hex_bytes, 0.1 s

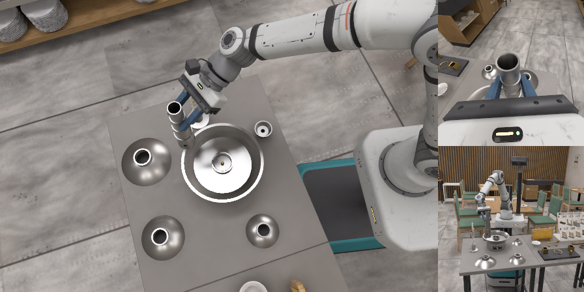R -123 693 308, -66 58 -49, -60 0 80, 40. Camera 999, -3 95 32, 100 4 0

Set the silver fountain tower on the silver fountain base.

7BE6F87957ED80180CC37
